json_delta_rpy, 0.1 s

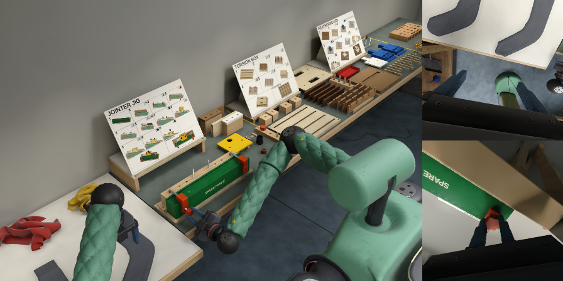R 736 57 53, 100 -1 2, 2 70 -71, 26. L 599 450 273, 0 0 -100, 0 -100 0, 110. Base. Camera -219 821 1264, 60 -56 -58, -69 -72 -3

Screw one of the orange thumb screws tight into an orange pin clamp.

{"right": {"position": {"x": 0.2, "y": -0.1, "z": -0.3}, "rotation": {"roll": 12.6, "pitch": 0.1, "yaw": 0.4}, "grip": 0.11}}
